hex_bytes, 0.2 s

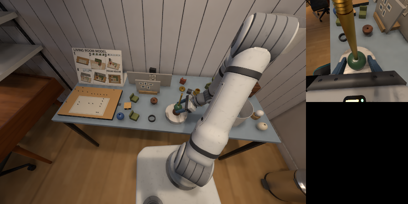R 173 647 437, -64 75 17, 25 -1 97, 64. Base. Camera 752, 0 80 60, 100 0 0

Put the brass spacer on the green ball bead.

8008008008008008006A1800800800
